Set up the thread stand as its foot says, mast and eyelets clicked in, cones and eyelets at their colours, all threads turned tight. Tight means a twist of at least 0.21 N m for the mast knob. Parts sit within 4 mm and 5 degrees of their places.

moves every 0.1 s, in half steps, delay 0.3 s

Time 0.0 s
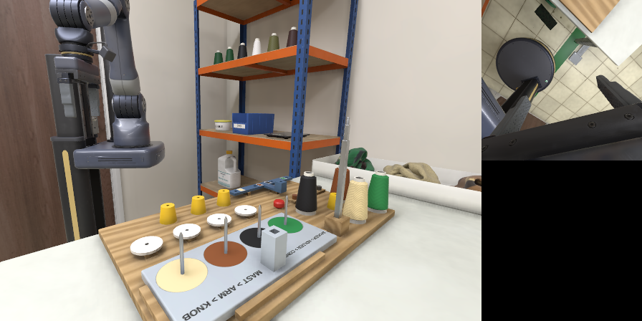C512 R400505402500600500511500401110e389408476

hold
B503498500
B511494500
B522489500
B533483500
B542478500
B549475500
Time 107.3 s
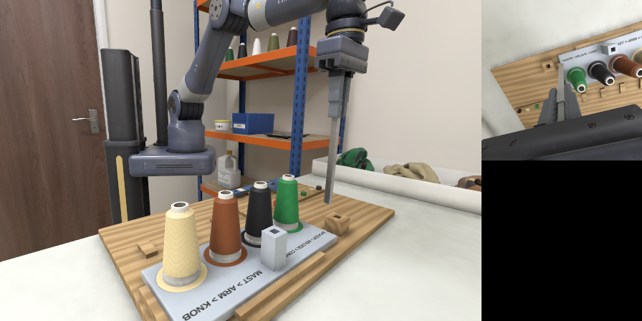C512 R541501358500600500423500436012e489434424

R419492433
R434504446499500498500
R457518467
R480526486
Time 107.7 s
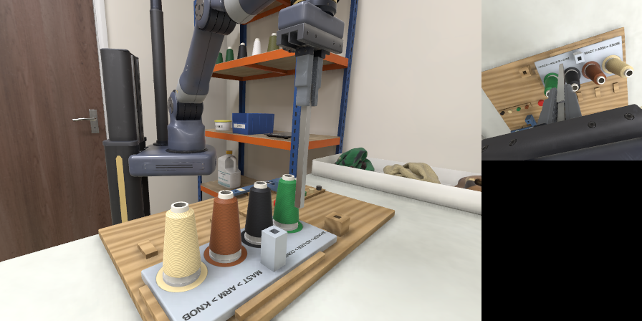C512 R521497341500600500423500436012e482439415

R495518498
hold
hold
hold
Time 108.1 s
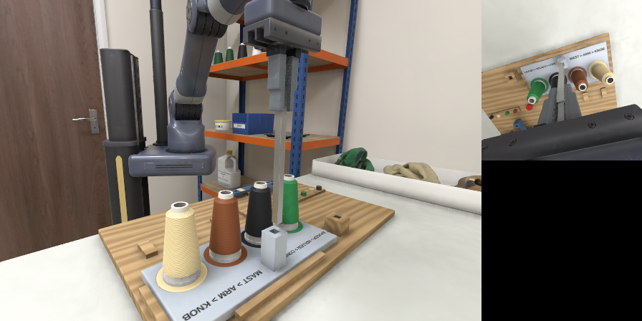C512 R514502335501600500423501436012e479441412

hold
hold
R501498504
hold
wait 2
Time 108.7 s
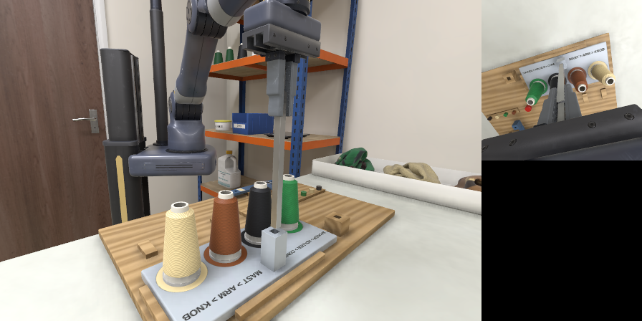C512 R514502335501600500423501436012e479441412

R499500503
R500504504501500502500
R498508505
R500510504
R499508503498502501500
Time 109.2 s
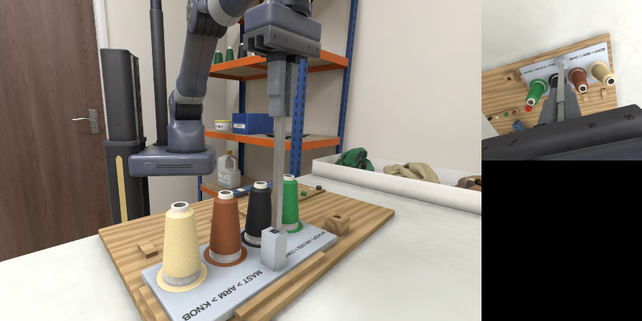C512 R514503335500600500423500436012e480441412

R499508503
R499508503500500500500
hold
hold
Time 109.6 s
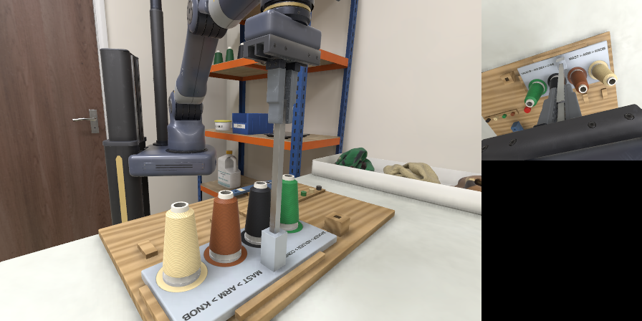C512 R514505335499600500423499437012e480441412

hold
R499510503
R499524503
R501536502
R501538502
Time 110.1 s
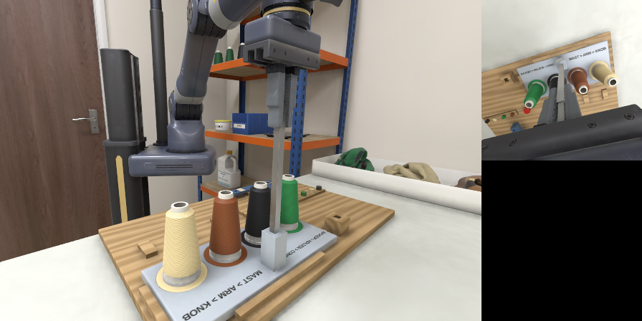C512 R514506335499600500423500436012e480441412

R499536503
R499530503
R499522503
R501514502
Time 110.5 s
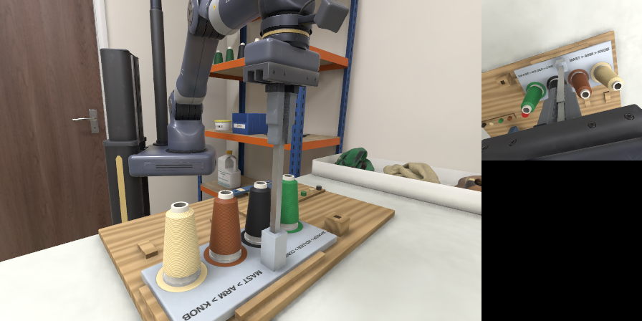C512 R514514335499600500423500436012e480442411

R501512502
R499512503
R499518503
R498524501
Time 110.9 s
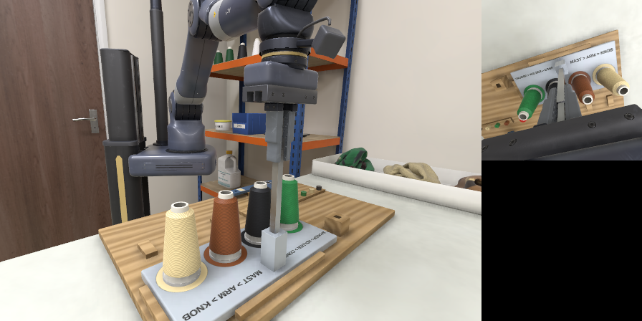C512 R514519335499600500423500436012e480443411

R500530500
R498532501
R498534501
hold
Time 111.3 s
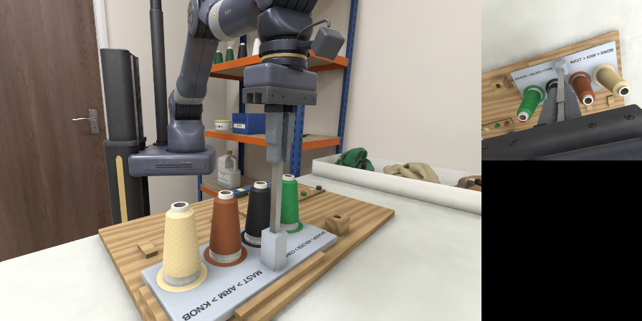C512 R514519335500600500423500436012e480443410

hold
hold
R499520503
R499510503
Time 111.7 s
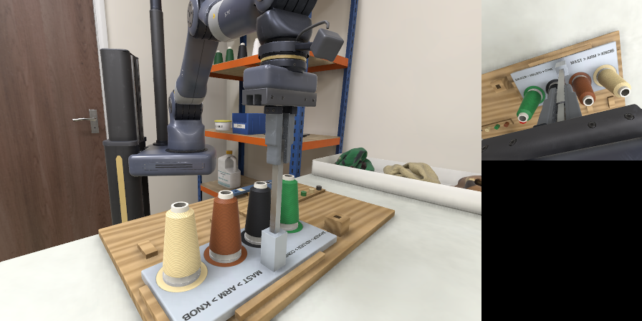C512 R514519335500600499423500436012e480443411

R498502501
R498494501
hold
hold
hold
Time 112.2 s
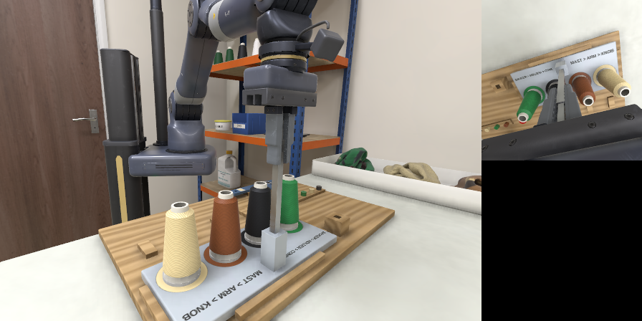C512 R514519335500600499423500436012e480443411

R499498503500500500500
hold
hold
hold
R499498503500500500530
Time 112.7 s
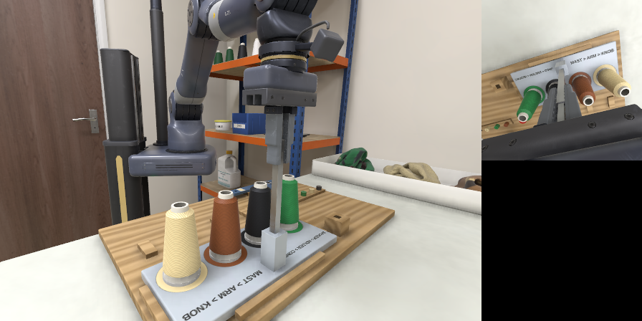C512 R514519335500600500423500436012e480443411

hold
hold
hold
hold
hold
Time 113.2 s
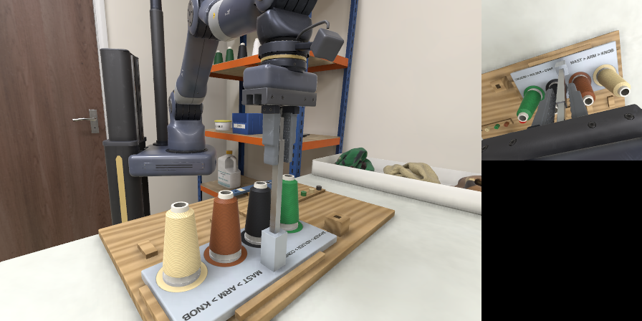C512 R514519335500600500423500436032e480443411

R496496506
R487488516501500502500
R474480533
R465476554
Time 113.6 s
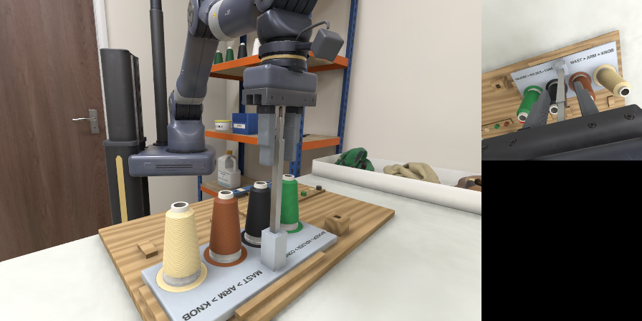C512 R514519336500600500423500436042e480442411

R467476575
R480482598
R499490616
R524504619
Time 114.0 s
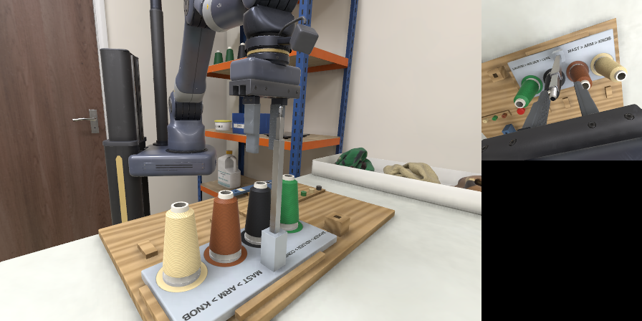C512 R507515346499600500423499436042e475431420

R538520616
R545536611
R543546608
R542554604
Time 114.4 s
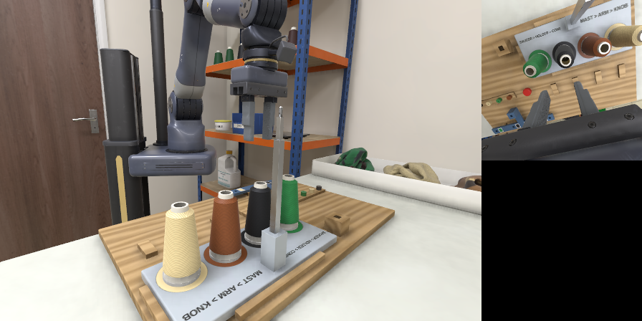C512 R511516372499600499423499436042e474418437

R541558602
R542560599
R543560601
R542554604
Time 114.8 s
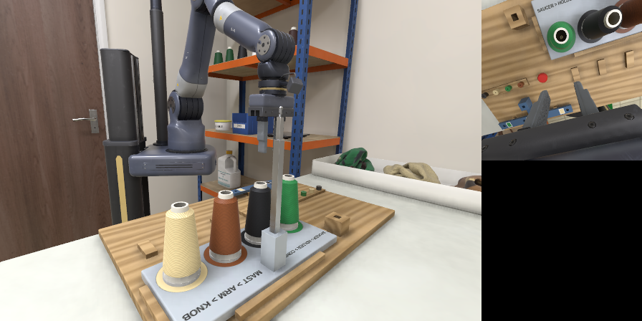C512 R520528395499600500423499436042e478416445

R541550602502500499500
R539548596
R533544580
R519538550
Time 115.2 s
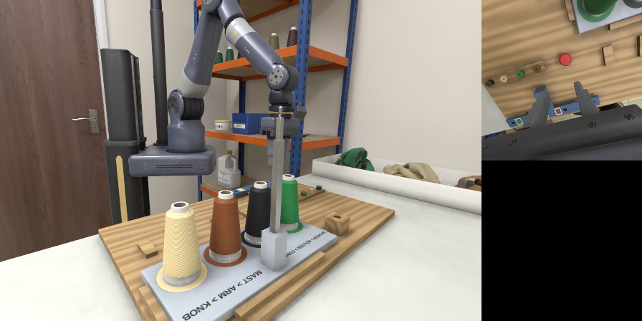C512 R530540417499600500423499436042e487417451

R509530522
R502514506
hold
hold
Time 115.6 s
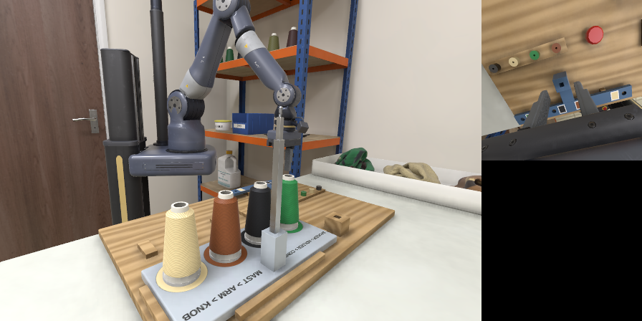C512 R535549429499600500423499436042e494420453

hold
hold
R499500498
R499500496
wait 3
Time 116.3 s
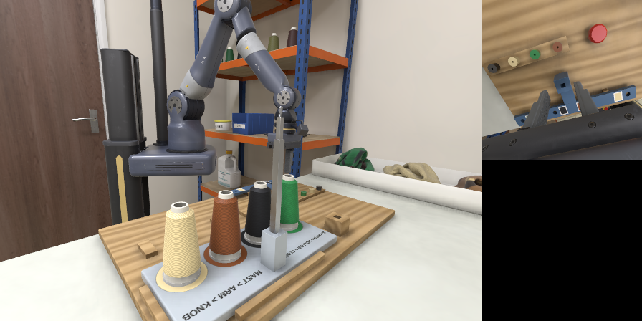C512 R535549429499600501423500436042e494421453

R497524503
R493548505
R495556504
R498546501
R498528501
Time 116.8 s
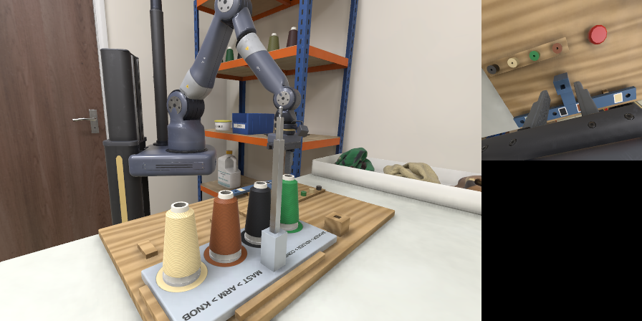C512 R534553429499600501423500436042e497423451

R498508501
hold
R500498500499500498460
R500498500499500498460
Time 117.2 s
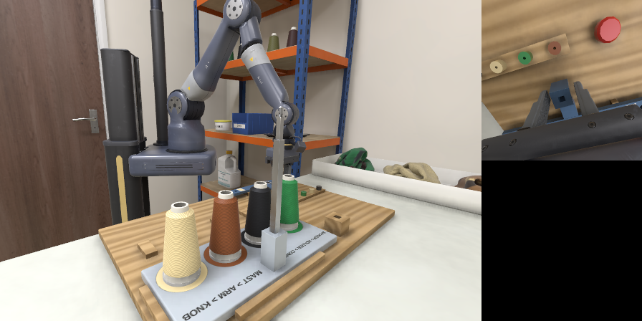C512 R534561429499600501423500436042e501427449

R498500501500500500460
R498500501
hold
hold
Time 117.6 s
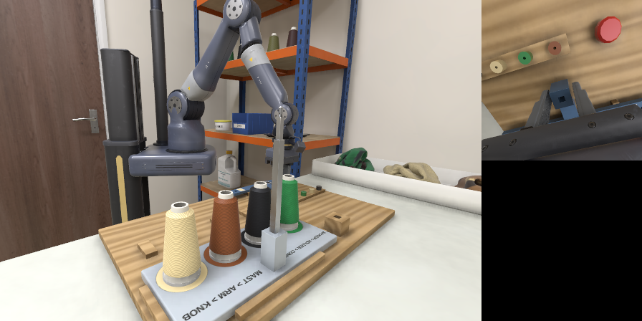C512 R534561430500600500423500436028e501427449

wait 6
R498484501
R498462494
R496438474
R492424452
R489420427500500500500
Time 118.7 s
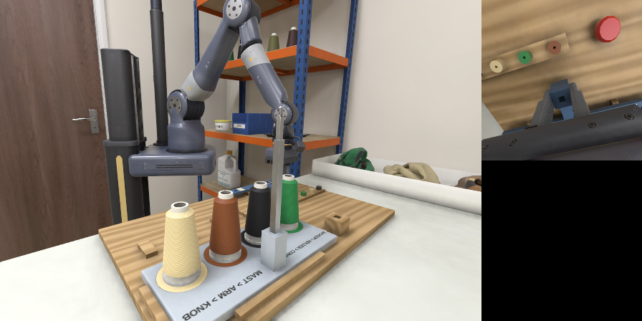C512 R534559429500600500423500436027e499425450

R487422409
R483428399
R484430397
R484432397
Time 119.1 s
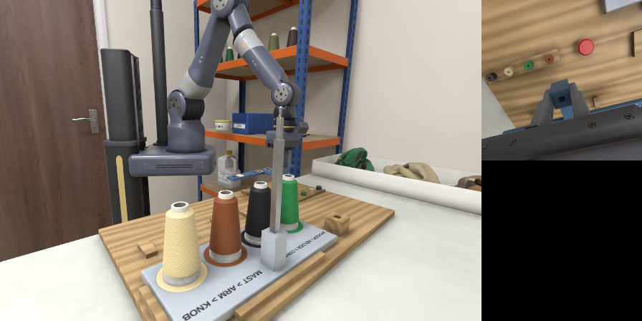C512 R532543417500600500423500436027e488419449

R485432399
R486434401498500501500
R485434399
R485434399
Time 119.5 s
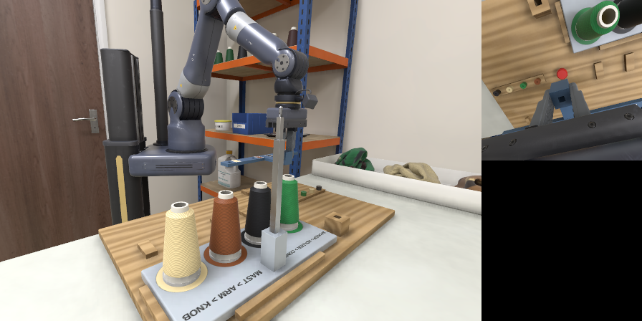C512 R529527394500600500423500436027e482419443

R485434399
R485434399
R485434399
R487436404
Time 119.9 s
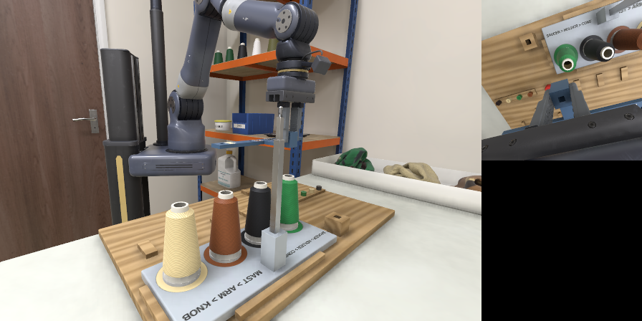C512 R526513372500600500423500436027e481423434

R487440411
R490454433
R492472458
R497484482
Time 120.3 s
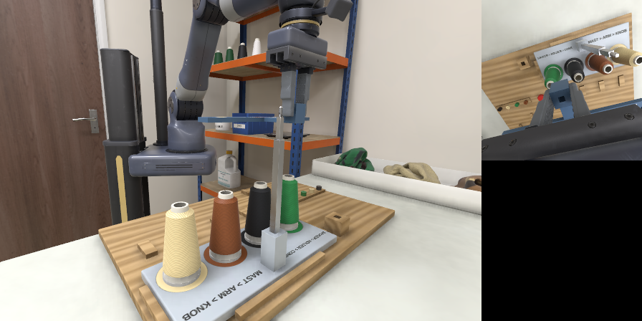C512 R523499350499600500423500436027e482433421

hold
R501498502
R501498502
hold
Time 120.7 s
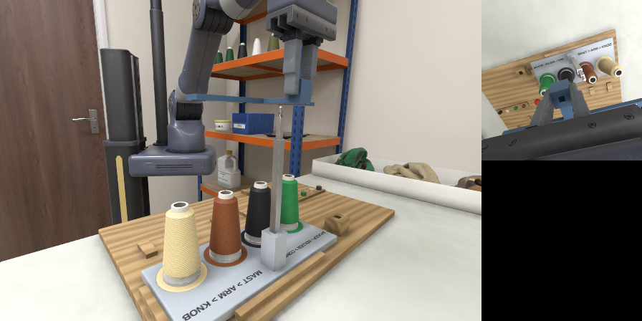C512 R522494342500600500423500436027e483437417

hold
R499498503
hold
R499496503
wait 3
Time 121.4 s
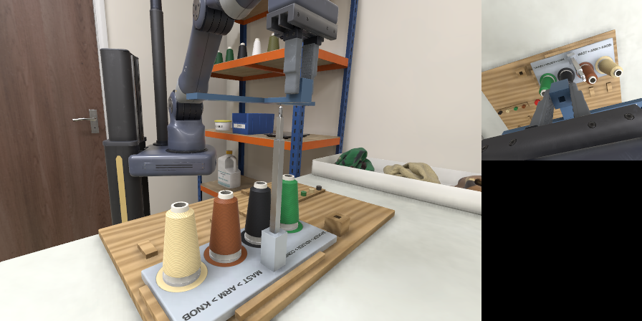C512 R522494342500600500423499436027e483437417

R484498491
R469498480
R465500475
R471500479
R480504486
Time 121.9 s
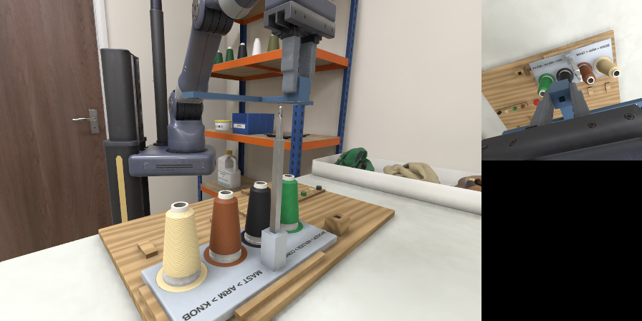C512 R519493339500600500423500436027e481438415

R486508492
R493512498
R498514501
R501512502
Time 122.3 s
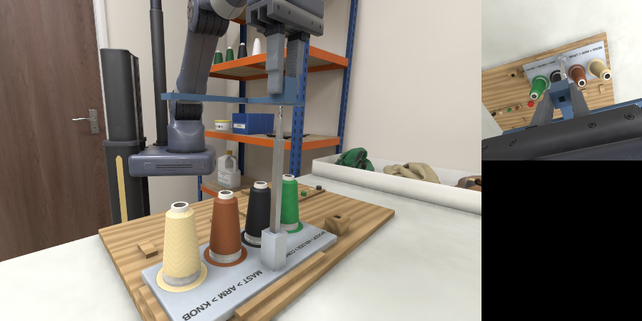C512 R514495336500600500423500436027e480440413

R501512502
hold
R499500503
R500498504499500498500
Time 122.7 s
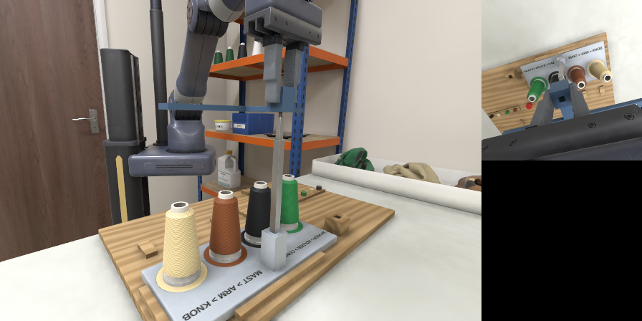C512 R514498335500600500423499436027e480440413

hold
hold
hold
R499502503
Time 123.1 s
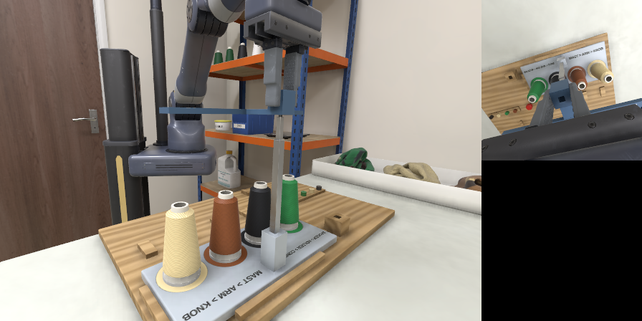C512 R514498336500600499423500436027e479440413

R499506503
R498508501
R498508501
R499510503
R500508504
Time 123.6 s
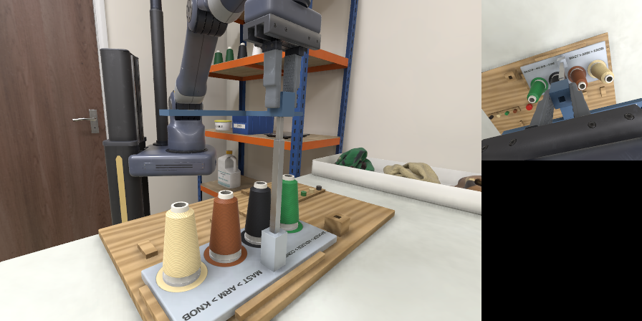C512 R514499335500600499423500436027e479440413

R501508502
R501508502
R499510503
R499508503
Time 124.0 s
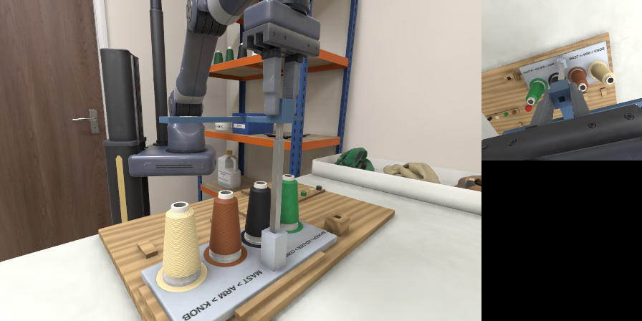C512 R514502335500600499423500436027e479440413

R499508503
R499508503
R499508503
R499508503
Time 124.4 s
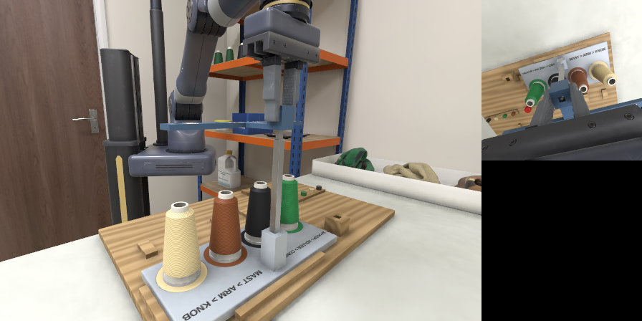C512 R514504335500600499423500436027e479440413

R499508503
R499506503
R499504503
hold
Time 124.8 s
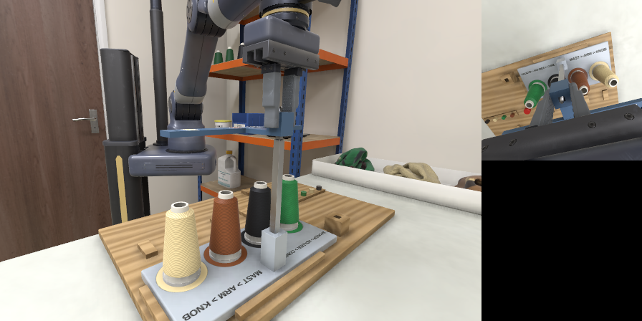C512 R514507335500600499423500436027e479440413

hold
R499498503500500500512
hold
hold
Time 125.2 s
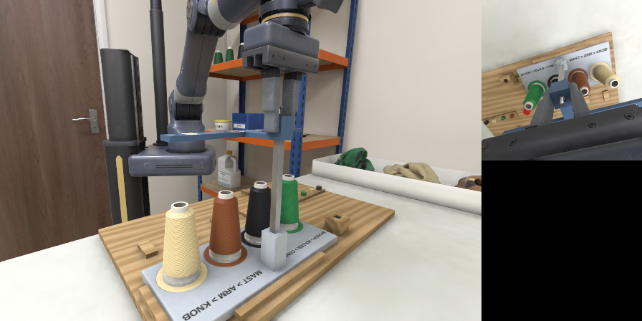C512 R514507335500600499423500436027e479440413

R501498502
R501490502
R499472503
R498452507
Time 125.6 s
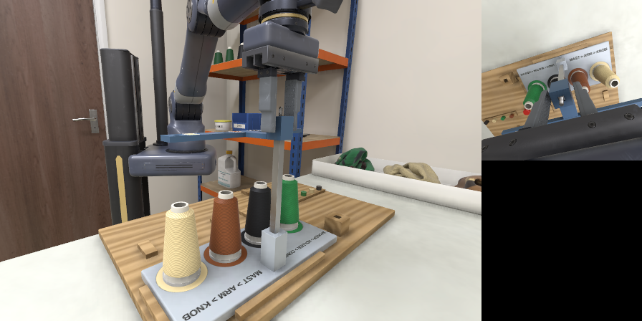C512 R514507335500600499423500436039e479440413

R499436513
R498442535500500500506
R494460569
R494490601
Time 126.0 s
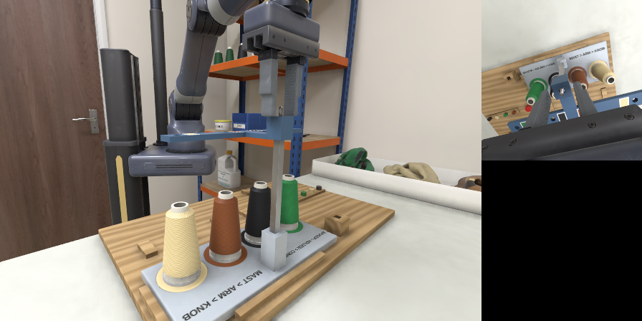C512 R514498337500600499423500436039e479438414

R497518621
R503540625
R506554622
R513568613503500501500
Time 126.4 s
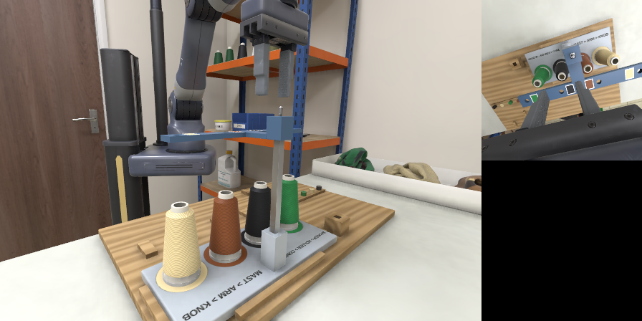C512 R513496356501600499423500436045e475423430

R520582602
R525594587
R530600574
R534608566
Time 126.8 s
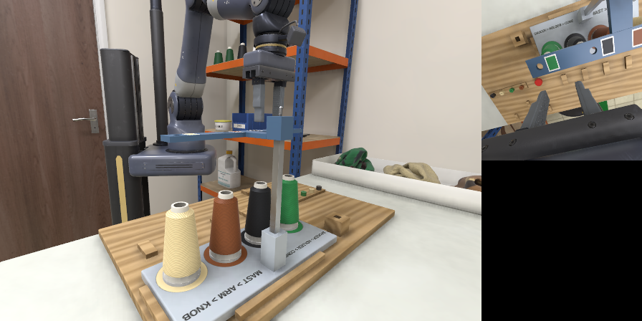C512 R516511381500600499423500436045e473415443

R537612557
R536612550
R533610547
R524592536500500500500
